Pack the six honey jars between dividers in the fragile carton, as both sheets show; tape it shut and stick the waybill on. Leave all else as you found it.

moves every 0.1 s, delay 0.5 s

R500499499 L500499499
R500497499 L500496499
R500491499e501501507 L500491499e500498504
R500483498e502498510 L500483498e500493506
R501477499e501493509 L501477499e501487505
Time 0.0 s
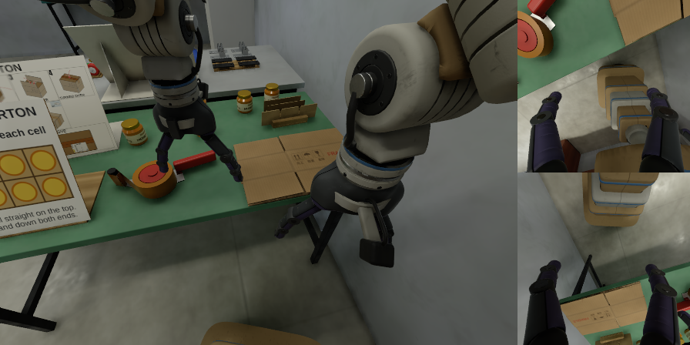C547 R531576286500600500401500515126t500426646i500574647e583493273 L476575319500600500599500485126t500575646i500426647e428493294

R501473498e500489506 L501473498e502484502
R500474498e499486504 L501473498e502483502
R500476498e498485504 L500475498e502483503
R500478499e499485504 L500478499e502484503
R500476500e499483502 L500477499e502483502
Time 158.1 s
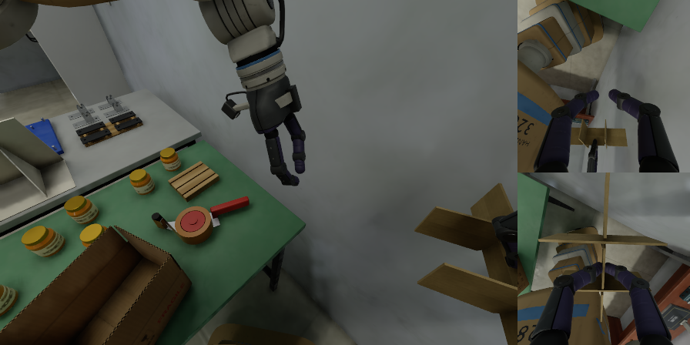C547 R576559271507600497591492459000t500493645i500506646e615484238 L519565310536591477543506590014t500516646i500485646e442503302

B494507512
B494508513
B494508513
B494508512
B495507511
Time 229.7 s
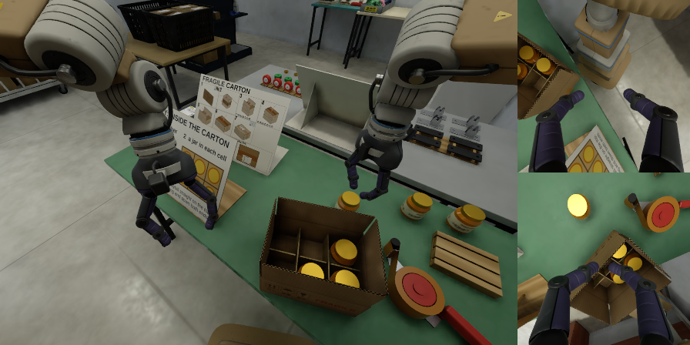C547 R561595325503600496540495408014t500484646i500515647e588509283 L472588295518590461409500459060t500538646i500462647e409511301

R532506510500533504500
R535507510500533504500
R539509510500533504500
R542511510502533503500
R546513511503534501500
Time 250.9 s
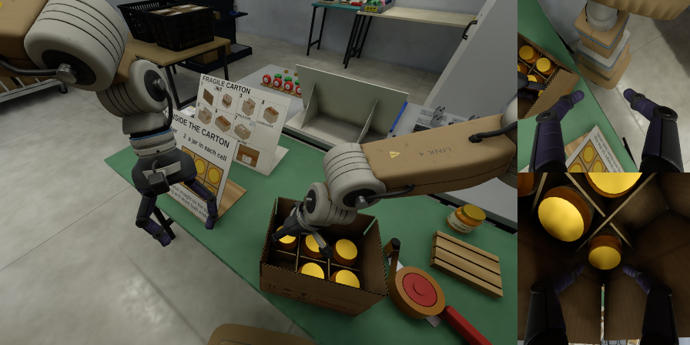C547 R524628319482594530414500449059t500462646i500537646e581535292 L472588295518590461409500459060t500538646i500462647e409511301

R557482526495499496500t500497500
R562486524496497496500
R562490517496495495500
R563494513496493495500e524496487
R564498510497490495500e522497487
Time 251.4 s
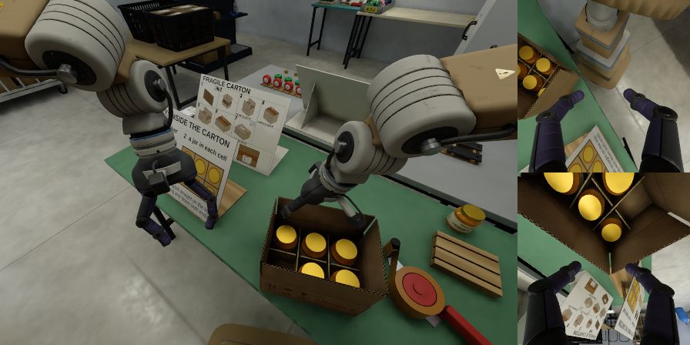C547 R531600320484594529414501449070t500456646i500543646e589514286 L472588295518590461409500459060t500538646i500462647e409511301

R564501507498488494500
R561504504498486494500
R560506503498484493500
R559508501499482492500
R556510499499481491500e512513497
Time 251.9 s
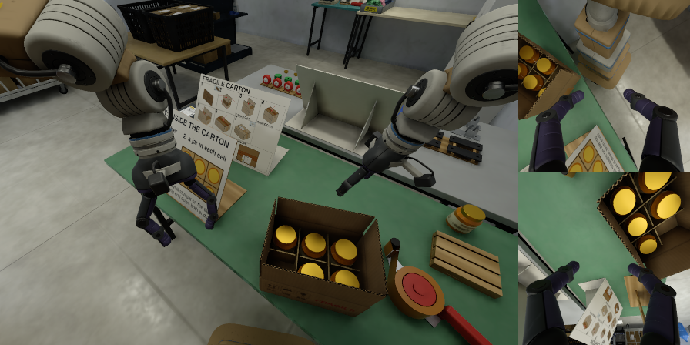C547 R563595331489597520419503441074t500455646i500545646e605512278 L472588295518590461409500459060t500538646i500462647e409511301

R554511498499479491500e512516498
R552512498499478491500e509516500
R551512498500477490500e508515500
R548512497500476489500e507514500
R547512498499474488500e505514501
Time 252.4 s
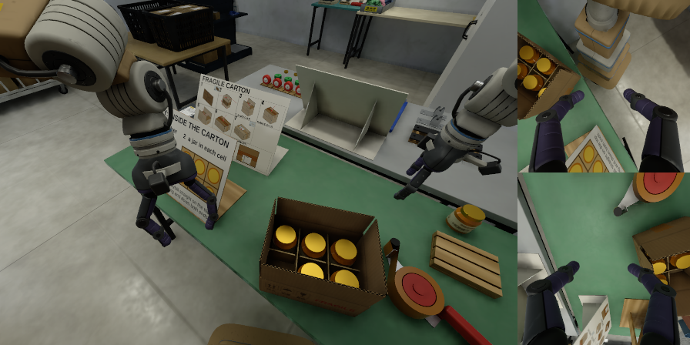C547 R595599333495599515439509421074t500455646i500545646e615513273 L472588295518590461409500459060t500538646i500462647e409511301

R545512499499474488500e504517503
R544512500499473488500e504517502
R542512501499472488500e504516501
R538512503499472488500e503518502
R536513503499472488500e503519502
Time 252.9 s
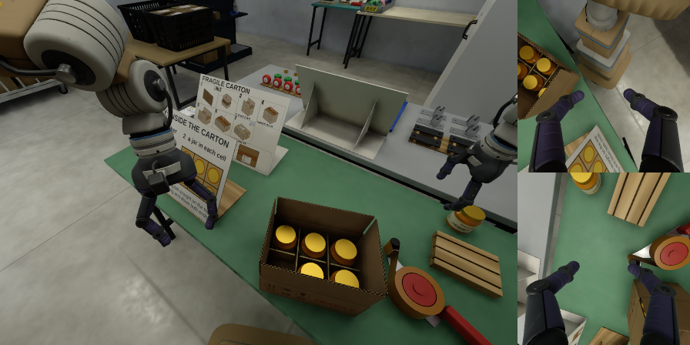C547 R622605333505599513477514404074t500455646i500545646e621520271 L472588295518590461409500459060t500538646i500462647e409511301

R532514505499472488500e502518502
R531516506500471489500e502519501
R528518507501472490500e503519499
R527520506502474490500e505520497
R527522505503476491500e506524496
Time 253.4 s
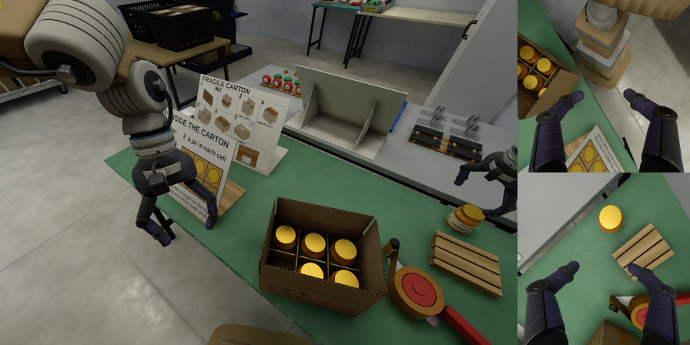C547 R644613334518597516528511405074t500455646i500545646e624528271 L472588295518590461409500459060t500538646i500462647e408511301

R525521504504480493500
R516515501504488496500
R505503501503495498500
hold
R497497499
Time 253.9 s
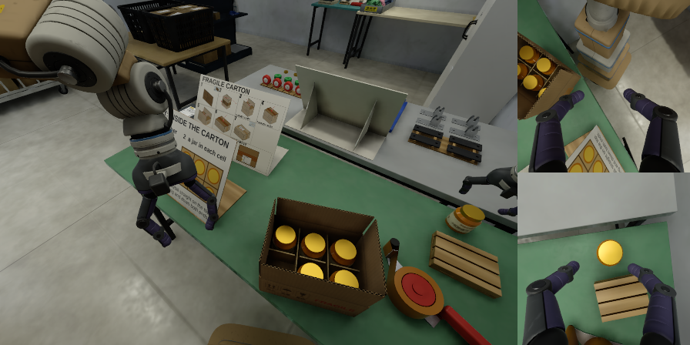C547 R661623338525593527571501429074t500455646i500545646e626538270 L472589295518590461409500459060t500538646i500462647e408512301

hold
hold
hold
hold
R497498499
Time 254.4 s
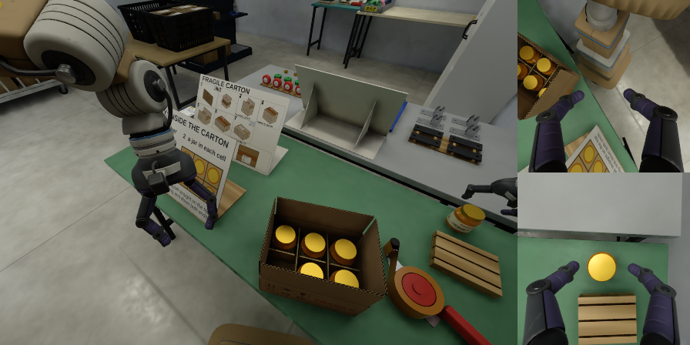C547 R667628339525591534580500441074t500455646i500545646e628543268 L472588295518590461409500459060t500538646i500462647e408511301

R496498499
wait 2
R498512497500501500500t500503500i500497500
R498526496t500504500i500494500
R498527497t500512499i500482498
R498519498t500504500i500494500
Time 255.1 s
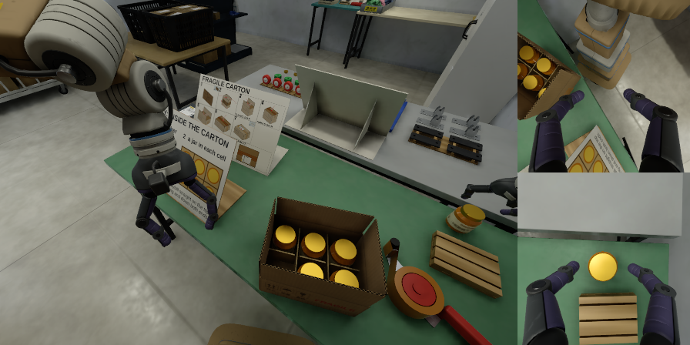C547 R666628339525591534580500441074t500455646i500545646e629543267 L472588295518590461409500459060t500538646i500462647e408511301

R498508498t500513498i500483497
Rt500497500i500506501
Ri500507501
Rt500503500i500496500
Rt500515498i500478496
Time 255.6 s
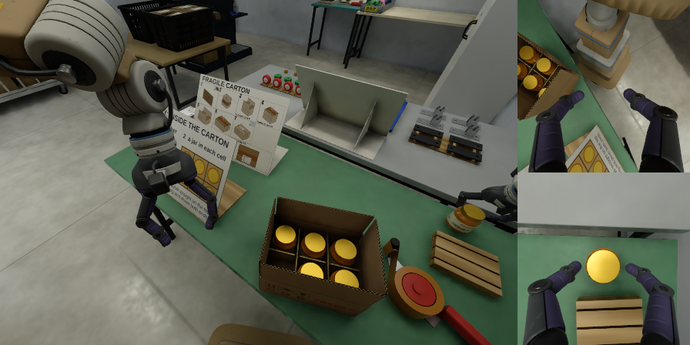C547 R666636339525591533580500440062t500460646i500539646e627548269 L472588295518590461409500459060t500538646i500462647e408511301

Rt500525495i500464490
Rt500503500i500495500
Rt500512498i500482496
Rt500522494i500469490
Rt500525492i500465487
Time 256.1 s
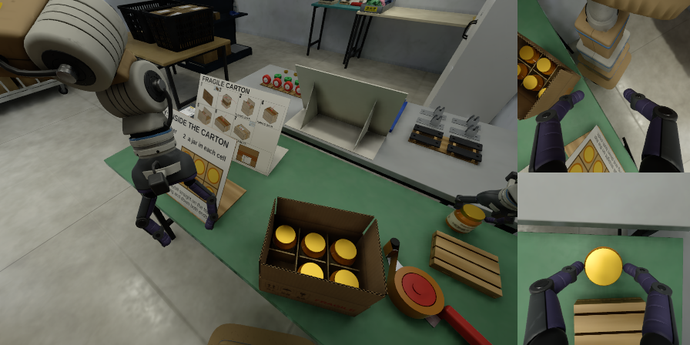C547 R666639339525591534580500440059t500462645i500538646e626550269 L472588295518590461409500459060t500538646i500462647e408511301

Rt500526492i500464487
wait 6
R499497498
hold
hold
hold
R499485498
R495474500500499500500
R475473511498495500500
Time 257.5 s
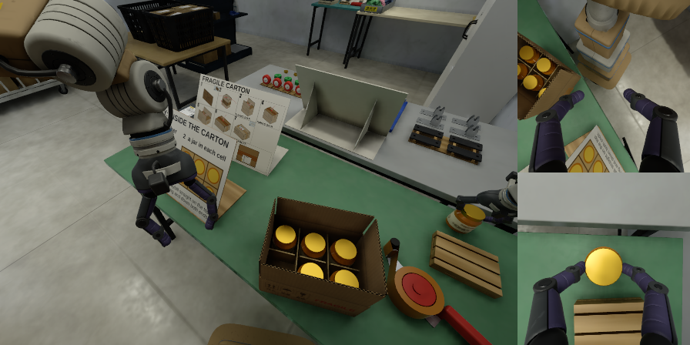C547 R666639339525591534580500440048t500467646i500532646e626550269 L472588295518590461409500459060t500538646i500462647e408511301

R453479521496491500500
R440479526495490499500
R439478523495492499500
R440473518495496499500
R441470514495500499500
R443465508497506500500
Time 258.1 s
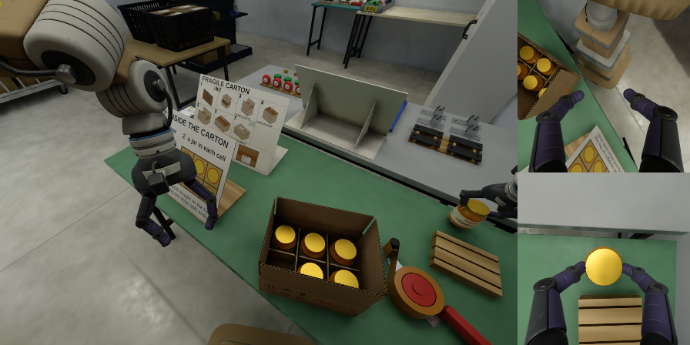C547 R662632340525591533581499442048t500467646i500532646e627545269 L472588295517590461409500459060t500538646i500462647e408511301

R446463503498513501500
R452462498500520503500
R460465493502525504500
R468468490503529505500e476480506
R473472488504531507500e477477505
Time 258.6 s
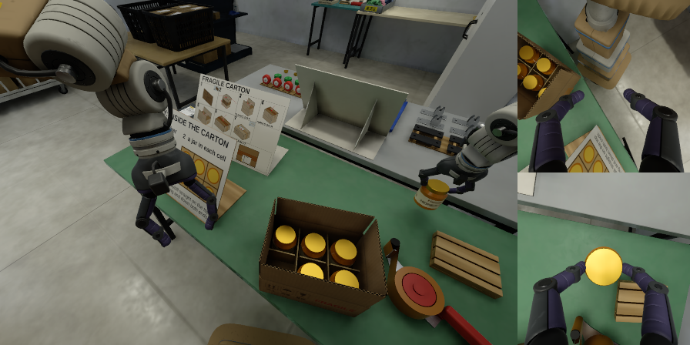C547 R633621351523593528587493451048t500467646i500532646e614537280 L472588295517590461409500459060t500538646i500462647e408511301

R476475487504532508500e480478502
R479478487504532508500e483482501
R481481487504532508500e485484500
R482483487504532508500e489486498
R483484487504533508500e490487498
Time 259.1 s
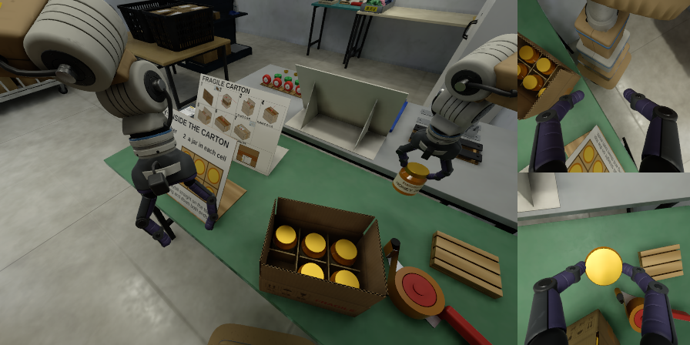C547 R610604351527594521564499423048t500467646i500532646e602526285 L472588295518590461409500459060t500538646i500462647e409511301

R483485488504533509500e492487497
R483486488504533509500e493489497
R483487488503533509500e495491497
R483488489502532509500e495492497
R483488489502532509500e496492497
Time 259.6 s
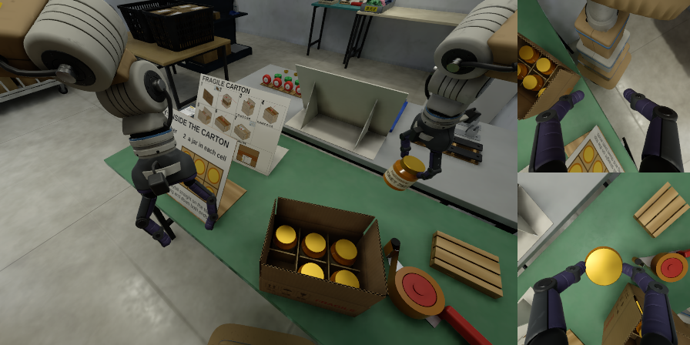C547 R600594345523596514512511401048t500467646i500532646e596515284 L472588295518590461409500459060t500538646i500462647e409511301

R483489489501533509500e498494496
R482489489501532509500e500495497
R482489489500533510500e500496498
R481489489499533510500e500495497
R481489489498533509500e500496497
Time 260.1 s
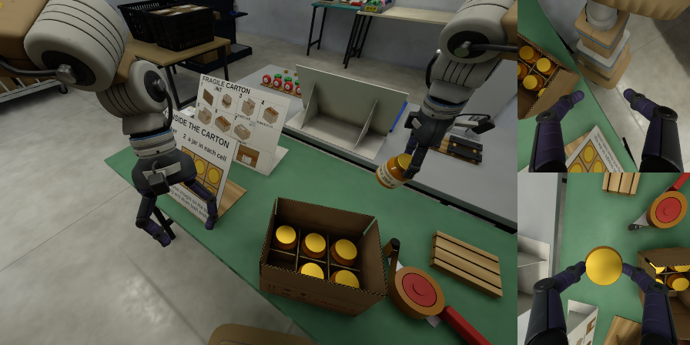C547 R591588340515598509454515413048t500467646i500532646e594509281 L472588295518590461409500459060t500538646i500462647e409511301

R480490489497532509500e500496498
R479491489496532509500e501497497
R479490489496532509500e502498498
R478490488495532509500e503499498
R478490488494531509500e503500499
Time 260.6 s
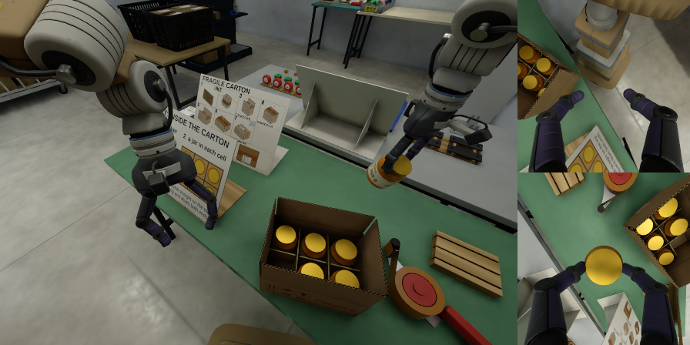C547 R581583335502600505411504454048t500467646i500532646e595505279 L472588295518590461409500459060t500538646i500462647e409511301

R476491488492530508500e501502500
R475492488492530508500e501501500
R473493487491529507500e501503501
R473494486490527507500e502506503
R471496485489525506500e500506504
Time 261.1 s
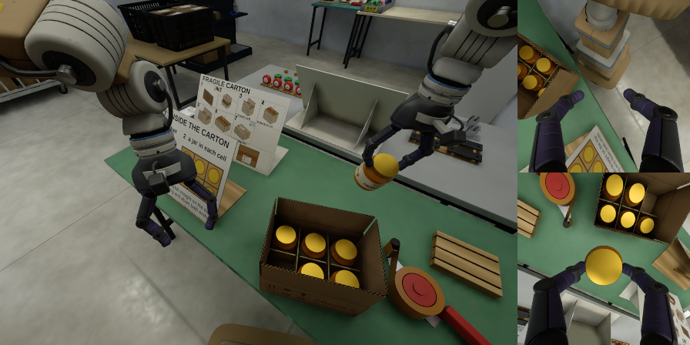C547 R570579330488599501401488510048t500467646i500532646e598503277 L472588295518590461409500459060t500538646i500462647e409511301

R468498483489523506500e500506504
R464500480489521505500e498509507
R461503477489518504500e495513510
R456508472489514503500e491517513
R452513467489509502500e487519514
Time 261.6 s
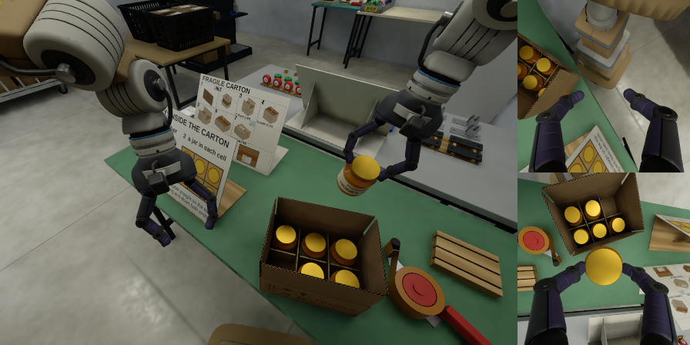C547 R556576324475597496422482560048t500467646i500532646e599504277 L472588295518590461409500459060t500538646i500462647e409511301

R451516461491503502500e484520515
R455517461493498502500e483522515
R473510474
R491503489
hold
